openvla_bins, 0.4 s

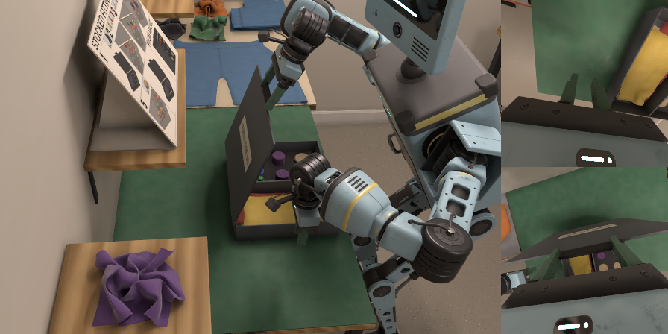R 44 -190 1335, -47 68 56, -10 -67 74, 90. L 124 168 1265, -4 75 66, -10 -66 74, 26. Base. Camera 1126, 3 -74 -67

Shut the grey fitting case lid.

133 130 130 128 131 125 200 128 128 128 128 128 128 61 128 128 128
